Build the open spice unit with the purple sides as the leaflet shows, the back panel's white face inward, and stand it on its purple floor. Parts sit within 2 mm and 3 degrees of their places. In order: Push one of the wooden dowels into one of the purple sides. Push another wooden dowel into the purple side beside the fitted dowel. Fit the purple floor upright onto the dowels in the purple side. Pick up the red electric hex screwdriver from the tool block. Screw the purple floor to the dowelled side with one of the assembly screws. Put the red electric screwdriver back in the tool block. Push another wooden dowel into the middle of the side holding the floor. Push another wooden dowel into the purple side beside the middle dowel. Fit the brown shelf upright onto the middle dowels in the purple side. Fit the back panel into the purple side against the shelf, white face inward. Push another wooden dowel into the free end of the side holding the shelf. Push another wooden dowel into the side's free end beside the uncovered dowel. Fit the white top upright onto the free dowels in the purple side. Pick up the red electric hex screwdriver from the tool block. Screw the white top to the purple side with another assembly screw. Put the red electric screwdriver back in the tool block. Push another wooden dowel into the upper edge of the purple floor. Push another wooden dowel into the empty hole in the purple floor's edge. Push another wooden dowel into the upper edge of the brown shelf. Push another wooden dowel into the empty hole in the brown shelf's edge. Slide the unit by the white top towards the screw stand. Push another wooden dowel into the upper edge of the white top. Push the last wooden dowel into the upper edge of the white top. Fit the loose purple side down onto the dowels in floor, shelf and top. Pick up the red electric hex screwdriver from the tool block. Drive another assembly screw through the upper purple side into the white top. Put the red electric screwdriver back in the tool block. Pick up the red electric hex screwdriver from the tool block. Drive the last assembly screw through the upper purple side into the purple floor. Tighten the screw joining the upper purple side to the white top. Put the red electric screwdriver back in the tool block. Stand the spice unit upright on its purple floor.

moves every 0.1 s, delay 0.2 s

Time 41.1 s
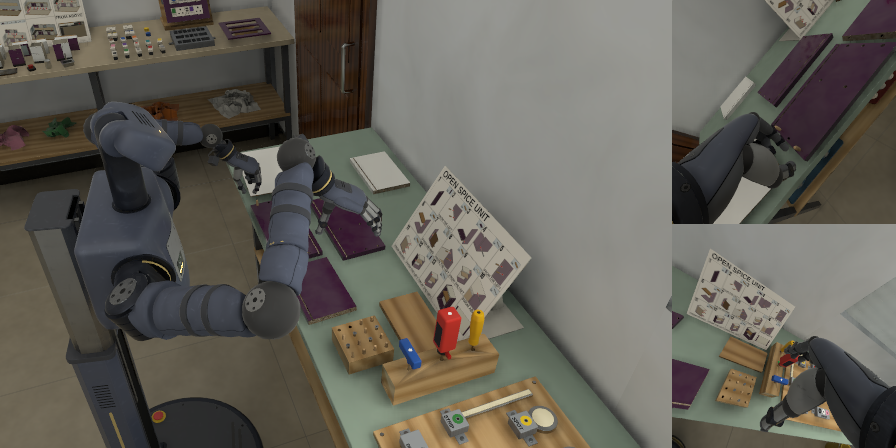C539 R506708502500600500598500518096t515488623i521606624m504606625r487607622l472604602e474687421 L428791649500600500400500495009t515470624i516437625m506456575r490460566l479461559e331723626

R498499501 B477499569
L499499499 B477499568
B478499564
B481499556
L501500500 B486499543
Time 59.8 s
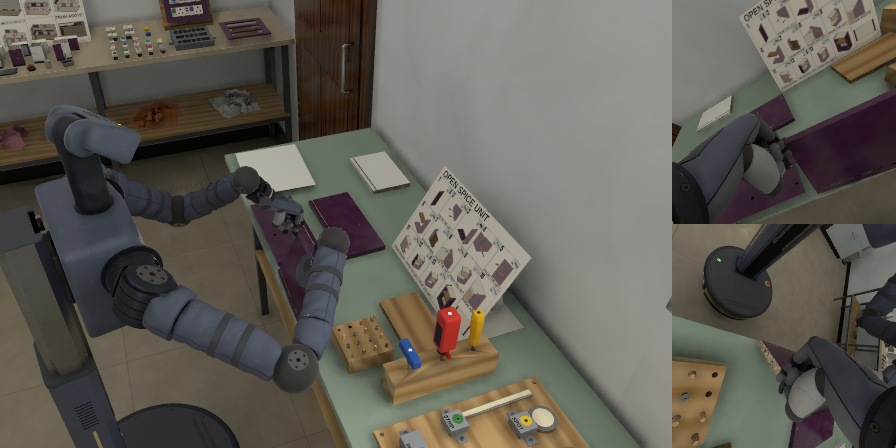C539 R492779523535588532406532514000t521544580i517549624m506543574r490540566l478539560e481743434 L470779577507599485409500459000t521456580i517450625m506457574r490460566l478461560e384777602

R481496500i497514503 L486497486
R484498501i496517503 L488498487
R487499501i496516504 L490499489
R490499502i495520505 L493499490
R493498504i497512504 L497499491
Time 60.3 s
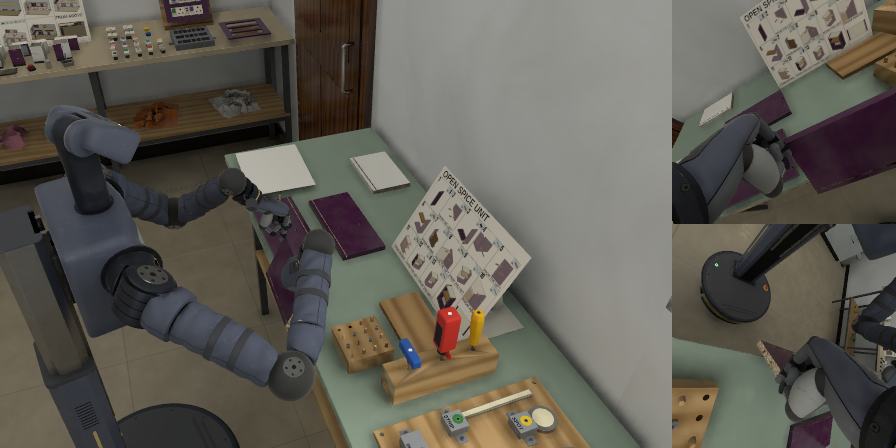C539 R483777520535588532406532514000t521544580i518546623m506543574r490540566l478539560e479743430 L461777573507599485409500459000t521456580i517450625m506457574r490460566l478461560e381779602

Ri497510503 Li502509497
Ri497509503
Ri496514504 Li502510496
Ri497510504
Ri497512504
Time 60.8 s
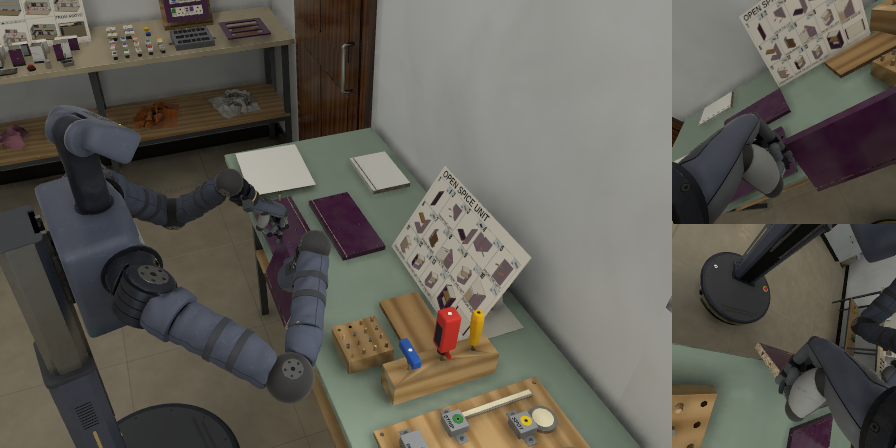C539 R481777519534588532406532514000t521544580i518544622m506543574r490540566l478539560e479743429 L460778572507599485409500459000t521456580i517452625m506457574r490460566l478461560e380780602

R497497505i497511504 L500498493i501508497
R498491505i497510504 L501492494i501506498
R498486505i497509504 L501486494499501499500
R499489505502500497500i498508503 L502489495500501496500
R500495505503499494500 L503495496501501493500
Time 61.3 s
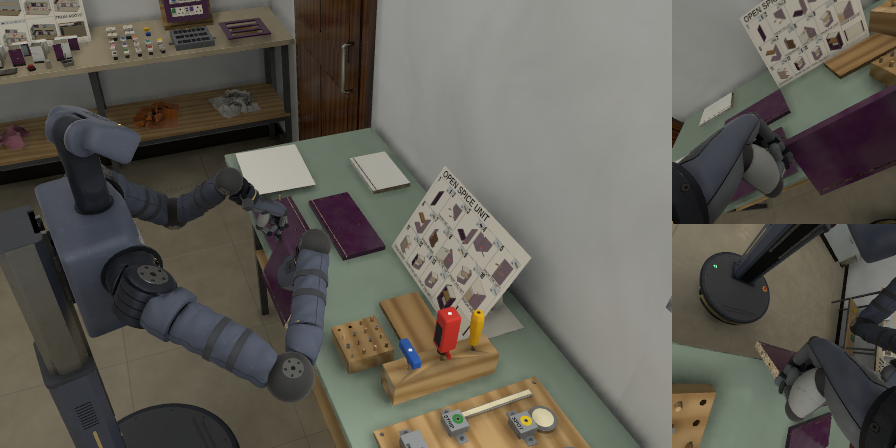C539 R481775520534588533406532514000t521544580i518541621m506543574r490540566l478539560e479743429 L460776572507599485408500460000t521456580i518454624m506457574r490460566l478461560e380780602

R500498505504499492500 L504499496502501492500
R501499505504500492500 L504499497502501492500
R501499505504500492500 L504500497502502492500
R501499505504499492500 L504500497503501491500i501504498
R501499505503499492500 L504500497503501491500
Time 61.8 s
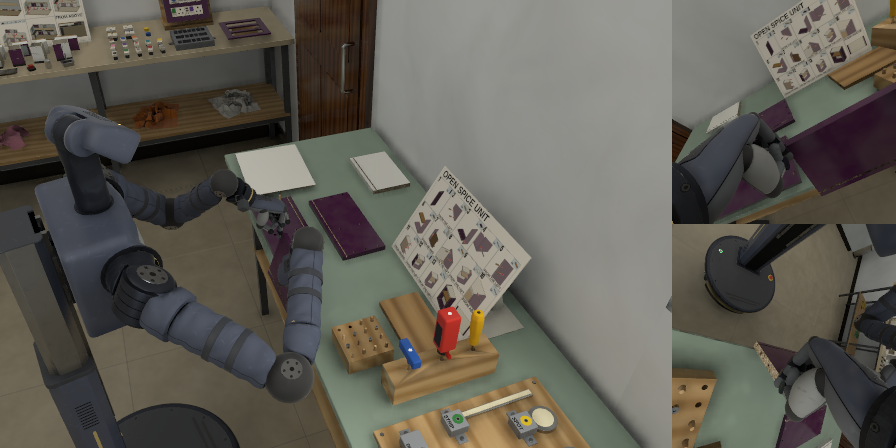C539 R483774521543583536410540515000t521544580i519538620m506543574r490540566l478539560e479742428 L461774572517598488409511460000t521456580i518455623m506457574r490460566l478461560e378780603

R501499505503499492500 L504499496502501491500i500501500
R501499505504499491500 L504499496502501491500
R501500505504499491500 L504500497502501492500i500499500
R501500505504500492500i497510505 L504500496502501492500i500502499
R501500505503500493500 L504500496502501492500
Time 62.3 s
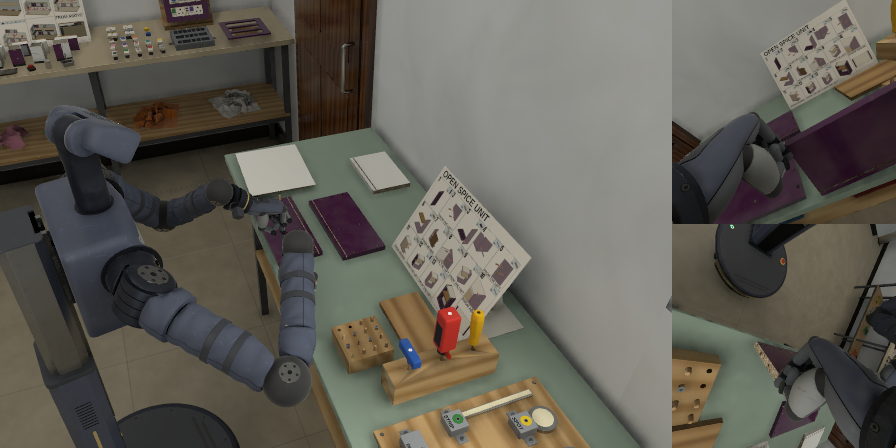C539 R485773522556572541418554518000t521544580i519539620m506543574r490540566l478539560e478742426 L464775573532594495412528461000t521457581i518455623m506457574r490460566l478461560e372783603

R500501505502499495500 L502502496501501494500i500499500
R498503504i498509503 L501503496i500498501
R497503504i498509503 L501503495i500497501
R498502503i498511503 L501501495i500499500
Ri497513505
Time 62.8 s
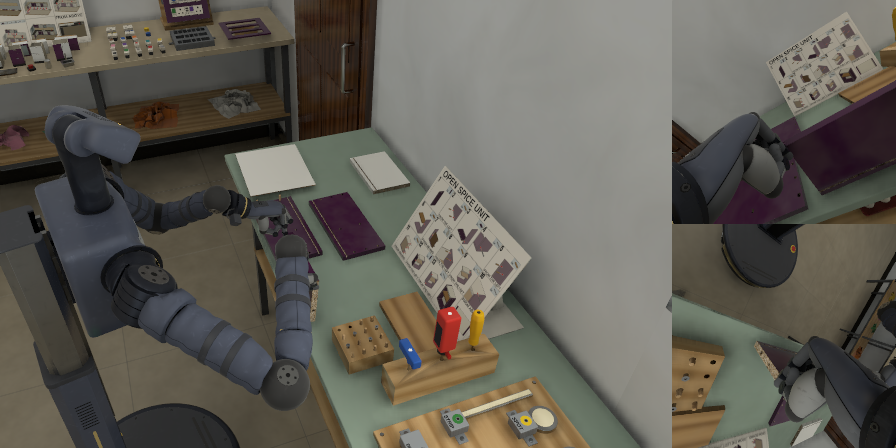C539 R487775522562566543423560520000t521544580i519539620m506543574r490540566l478539560e477743424 L465776574540592497415536462000t521457580i517454624m506457574r490460566l478461560e367785603

L500499495i500499500
R497499504i497512505 Li500500499
Ri497510504
Li500499500
R495501502503499499500i498509504 L499498492500502498500
R493503500504499497500 L497499490502502496500
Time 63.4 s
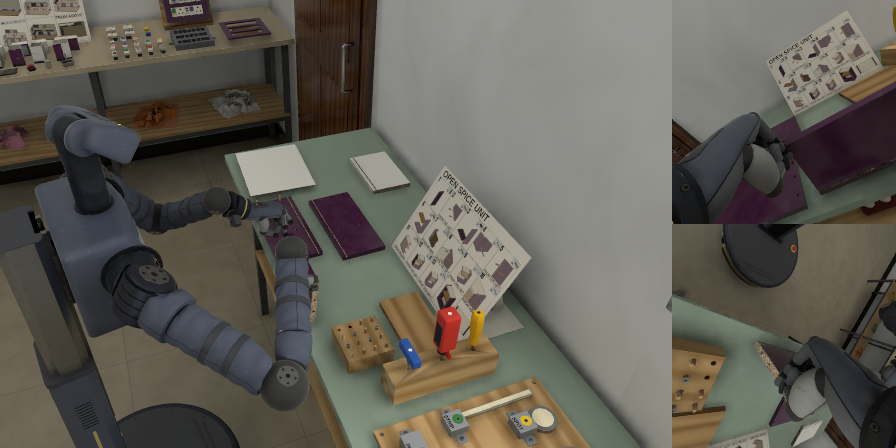C539 R487775522562566542423560520000t521544580i519541621m506543574r490540566l478539560e477743424 L465777574540592498415536462000t521456580i518454624m506457574r490460566l478461560e367785603

R493503499504500496500i498509504 L495499489503501495500
R492503499504499496500 L495499490503501495500
R493504499504499497500i498509504 L496500491502501496500i500498500
R494503500504499497500 L496500491502501496500i500497500
R495501501503499498500 L498499492
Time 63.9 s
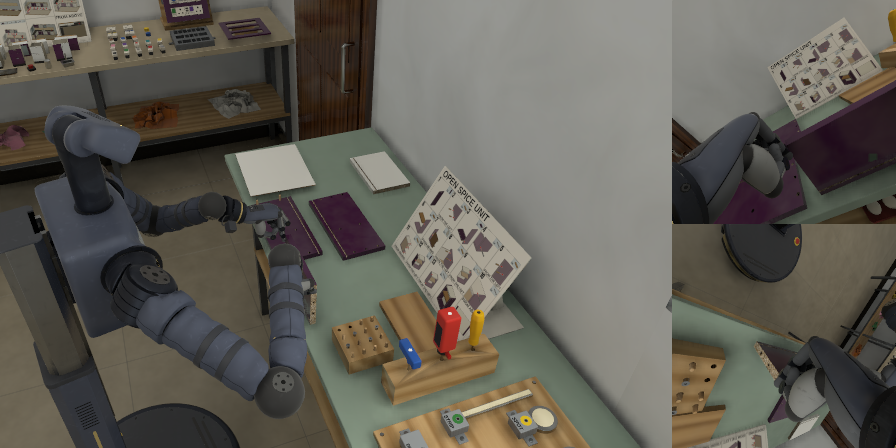C539 R485777521565561545426563522000t521544580i519539620m506543574r490540566l478539560e474743420 L464777573545589502417543464000t521456580i518454624m506457574r490460566l478461560e364787602

Li500496501
L500499495
Ri498510504 Li499495501
Li499495501
Ri497511504 Li499494501
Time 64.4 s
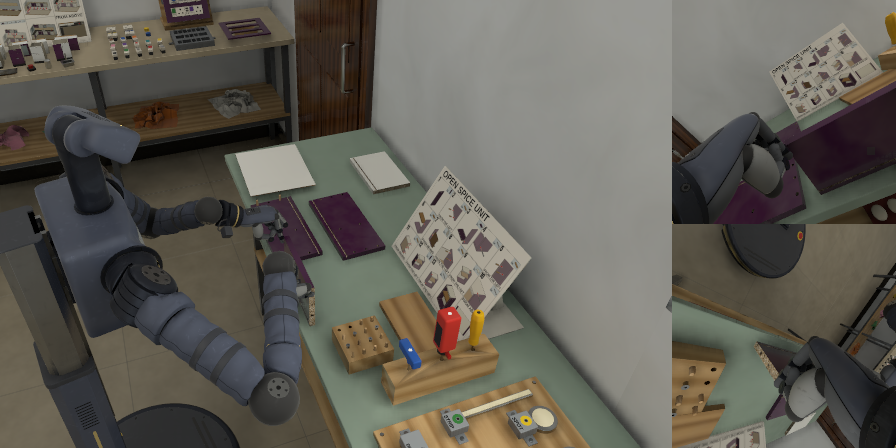C539 R484778520567557547428564524000t521544580i519538620m506543574r490540566l478539560e473743417 L463777571548588504418546465000t521456580i517453624m506457574r490460566l478461560e362788601

L500499496i499494501
R499499500 L499499499i499494501e498497505
R500499496 L498499503i499493501
R502501493 L497499506
R503499491i499502501 L496498508
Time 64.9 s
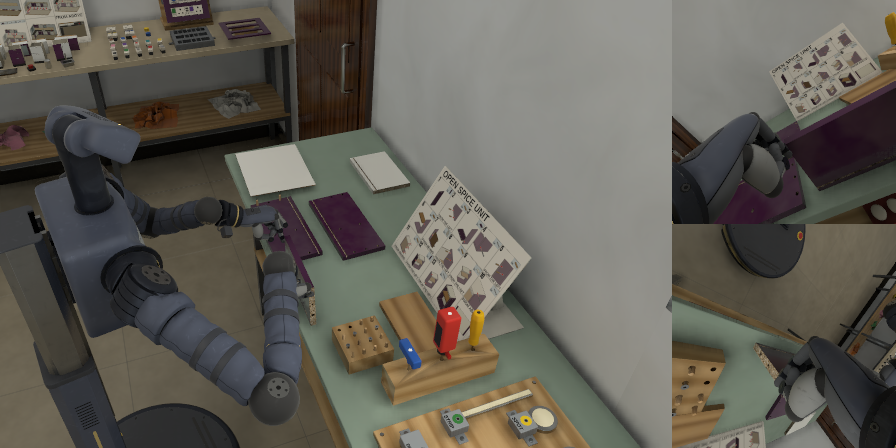C539 R484778520567557548427564524000t521544580i519541621m506543574r490540566l478539560e472743416 L463777572548588504418546466000t521456580i517451625m506457574r490460566l478461560e362787602

R502488494i500501501 L497489506i500501500
R501476497 L499477503i500503499
R501469499i500499500 L500468502
R501465499 L500465501
R500460500e508486506 L500460500
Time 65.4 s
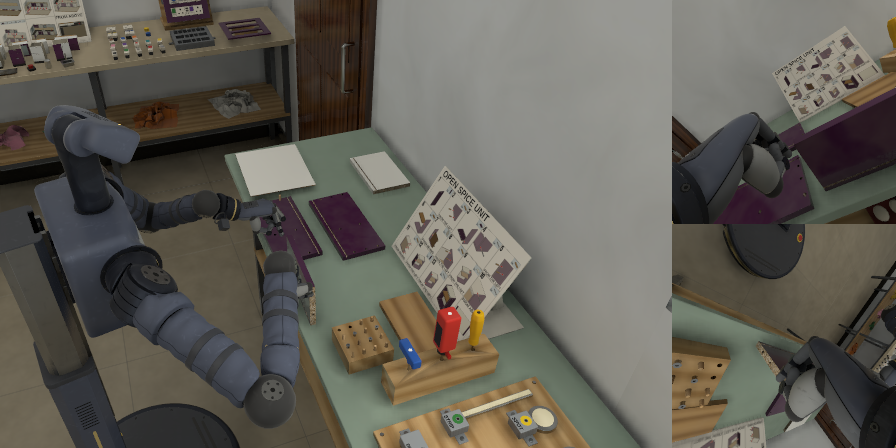C539 R485773516567557548427564524000t521544580i517550625m506543574r490540566l478539560e471739413 L461772574548588503418546466000t521456580i517451625m506457574r490460566l478461560e362785605

R500459500i500498500 L500459500
R500474500 L499473500
R500491500i500499500
Ri500501500
L500500500501500500500
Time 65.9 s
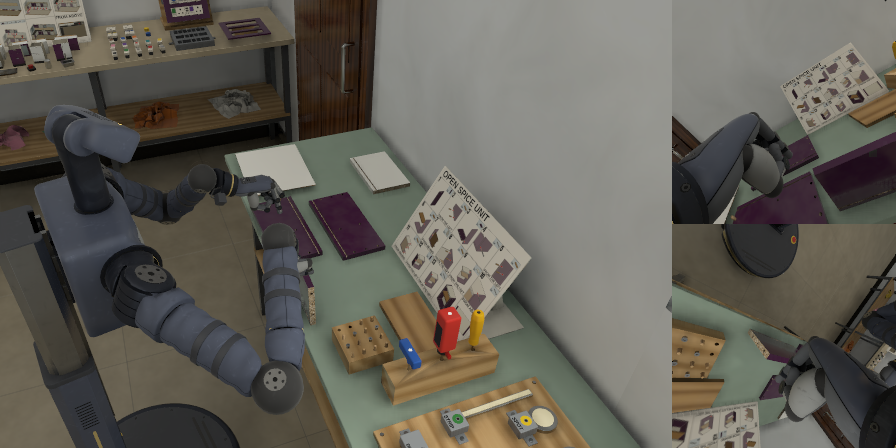C539 R485755516566557548427564524000t521544580i517547624m506543574r490540566l478539560e475733416 L461754574548588503418546466000t521456580i517452624m506457574r490460566l478461560e376778607

hold
Ri500499500
hold
Ri500499500
Ri500501500 L500500500 B499500503
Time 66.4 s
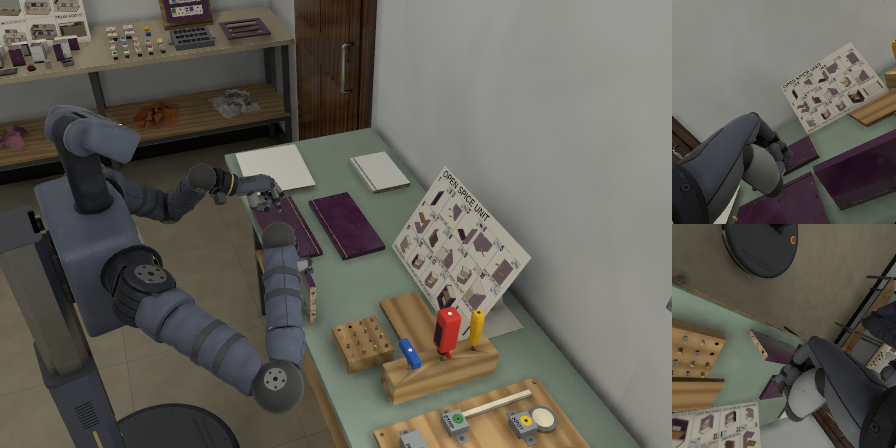C539 R485754516567557548427564524000t521544580i517548624m506543574r490540566l478539560e475733416 L461754574548588504418546466000t521456580i517452624m506457574r490460566l478461560e376778607

B497500510
B495500520
R499499501i500502501 B493500529
Ri500502501 B491500537
R499500501 L499500501 B489500544
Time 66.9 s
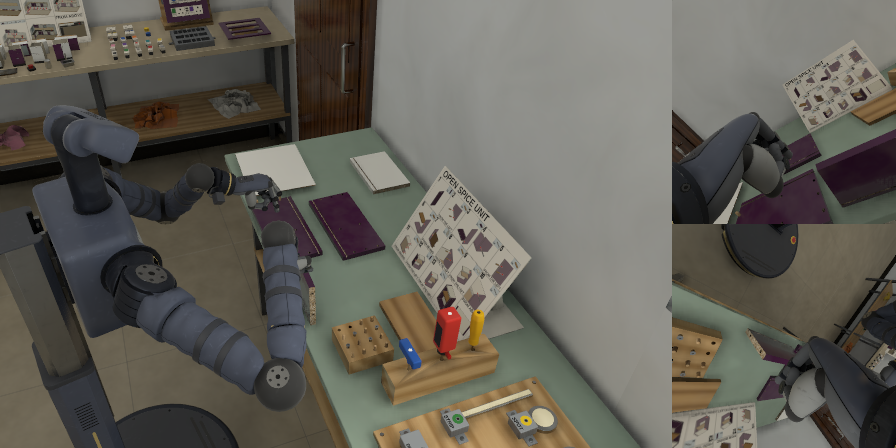C539 R484755518566557549427564523000t521544580i518546624m506543574r490540566l478539560e476733419 L460754576548588504419546465000t521456580i517452624m506457574r490460566l478461560e373778607

R499500501 B488499551
B486499558
L499499501 B484499563
B482499569
B481499575
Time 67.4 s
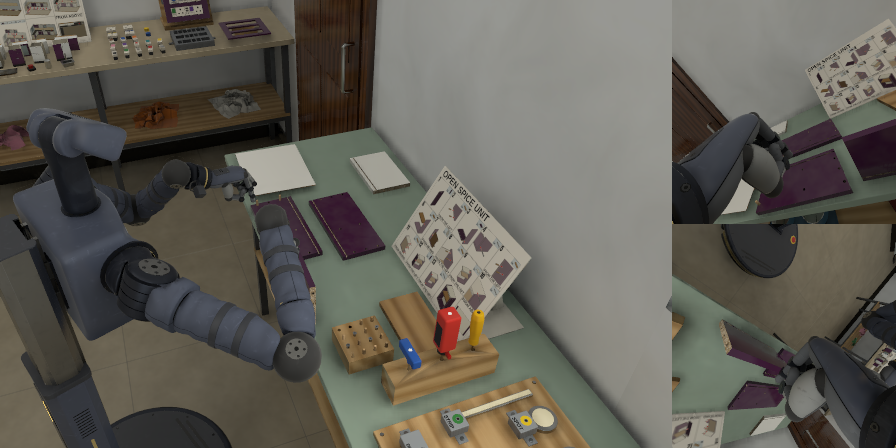C539 R474755536556557560424564510000t521544580i518548624m506543574r490540566l478539560e483733436 L439754588546588513426546451000t521456580i517452624m506457574r490460566l478461560e350778603

L499500499 B480498579
B480498583
L499500500 B479498585
R499500500 B478498585
B478498586
